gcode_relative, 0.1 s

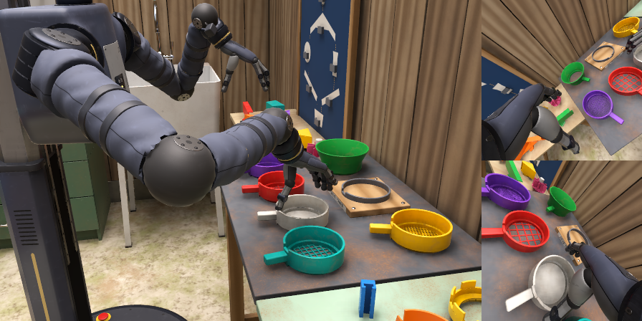R 516 -90 60, 0 0 -100, 74 67 0, 96, tips 14 -26 114, 21 120 115, 4 121 116, -13 121 113, -28 117 93. L 408 265 238, 0 0 -100, -100 0 0, 96, tips 15 12 123, 21 -106 124, 4 -106 125, -13 -107 122, -28 -104 102. Base. Camera 367 -976 503, 2 93 -37, 100 -3 -3

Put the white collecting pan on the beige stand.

T1 G91 G1 X-0.8 Y0.0 Z-8.3
